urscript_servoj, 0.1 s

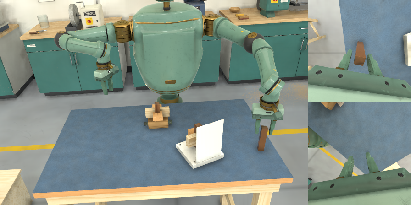R joints 91 83 -87 139 -127 108 142, 318 -325 179, 1 0 -100, 87 -50 1, 34. L joints 96 29 -114 42 133 -87 22, 629 346 100, 0 1 -100, -25 -97 -1, 42. Torso joints 339. Base. Camera 1488 -95 785, -86 0 -51, 3 100 -6
servoj([1.5907, 1.4409, -1.5153, 2.4207, -2.2172, 1.8796, 2.4731]) # right
rq_move(176) # right
servoj([1.6719, 0.4984, -1.9871, 0.7260, 2.3221, -1.5259, 0.3840]) # left
rq_move(158) # left
set_torso([0.339])
set_base([0.000, 0.000, 0.0000])

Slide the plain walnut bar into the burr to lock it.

servoj([1.6694, 0.4940, -1.9842, 0.7162, 2.3235, -1.5296, 0.3750]) # left
rq_move(246) # left
set_base([0.000, 0.000, 0.0002])
